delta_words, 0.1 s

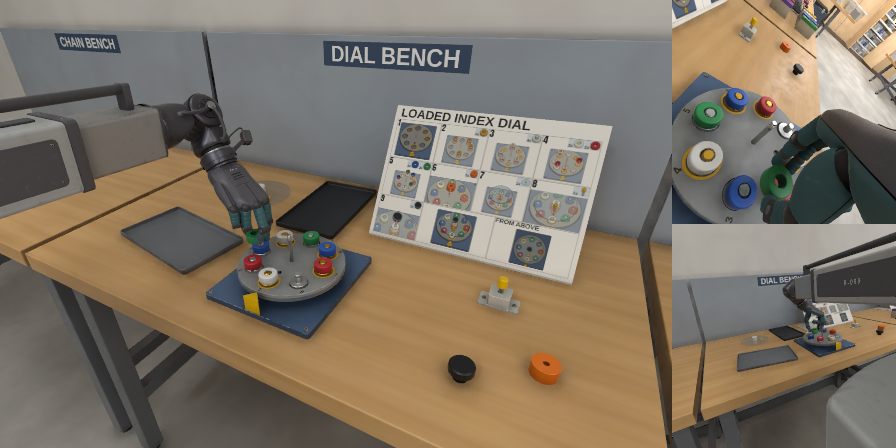R -164 392 660, -2 100 1, 73 2 -69, 30, tips 15 23 122, 24 67 123, 5 69 123, -8 30 73, -17 31 64. Base. Camera 494, -1 50 87, 100 3 0

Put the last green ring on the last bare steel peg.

R right 39 up 1 near 36 ccw 3 tipright 1 close 16t501509498i499497500m501498499r500499497l501501500 B500500500
